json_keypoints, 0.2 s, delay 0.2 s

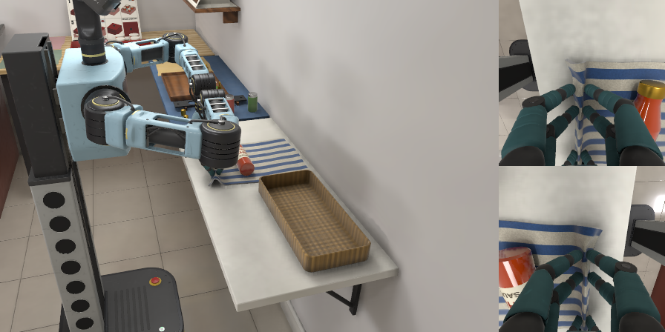R 359 -71 36, 0 0 -100, -100 1 0, 4, tips 18 -6 133, 19 13 133, -19 15 132, -19 -6 132. L 359 74 35, 0 0 -100, 100 0 0, 11, tips 19 11 132, 19 -16 132, -19 -11 133, -19 9 133. Base. Camera 131 -1238 730, 24 83 -50, 96 -27 1
{"right": {"points": [358.7, -70.7, 155.6, 370.8, -71.0, 35.6, 347.1, -70.8, 35.6], "thumb": [18.5, -6.4, 132.5], "index": [18.6, 13.4, 132.7], "middle": [-18.6, 15.4, 131.8], "ring": [-18.6, -5.7, 132.1]}, "left": {"points": [358.6, 74.2, 155.5, 374.3, 74.1, 35.5, 343.2, 74.3, 35.5], "thumb": [18.6, 10.8, 131.6], "index": [18.6, -16.4, 131.7], "middle": [-18.6, -11.3, 132.8], "ring": [-18.6, 8.8, 133.3]}, "base": [0.0, 0.0, 0.000]}

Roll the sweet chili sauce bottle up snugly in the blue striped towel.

{"right": {"points": [368.8, -70.4, 175.8, 378.9, -70.8, 55.8, 358.9, -70.6, 55.8], "thumb": [18.5, 17.6, 117.9], "index": [18.6, -24.3, 110.2], "middle": [-18.6, -19.0, 112.4], "ring": [-18.6, 26.1, 109.8]}, "left": {"points": [368.5, 73.8, 176.4, 378.6, 73.8, 56.4, 358.6, 73.9, 56.4], "thumb": [18.6, -11.9, 119.1], "index": [18.6, 17.4, 112.6], "middle": [-18.6, 24.4, 109.6], "ring": [-18.6, -25.6, 109.0]}, "base": [-0.2, -0.1, 0.000]}
